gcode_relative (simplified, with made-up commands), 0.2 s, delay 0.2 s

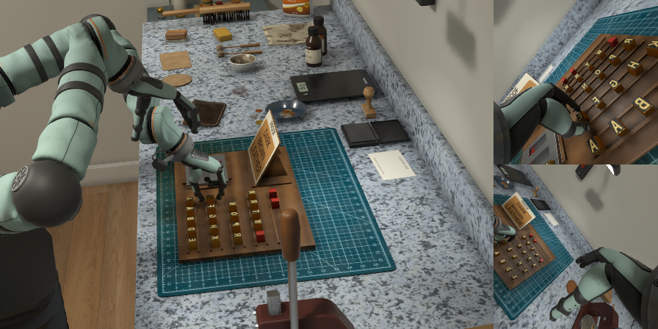R 420 -207 326, 0 0 -100, 100 0 0, 81, tips 13 -10 103, 18 89 104, 3 90 105. L 529 25 37, 0 0 -100, -99 15 0, 14, tips 13 -21 105, 13 -58 105, 6 -37 62. Base. Camera 260 -1457 952, 20 85 -49, 96 -27 -6

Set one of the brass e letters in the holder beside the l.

T2 G91 G1 X0.0 Y0.0 Z0.0 A0.0 B0.0 C0.0 S6.9
T2 M100 (thumb) -0.2 -6.1 0.0
T2 M100 (index) 0.0 5.1 0.0
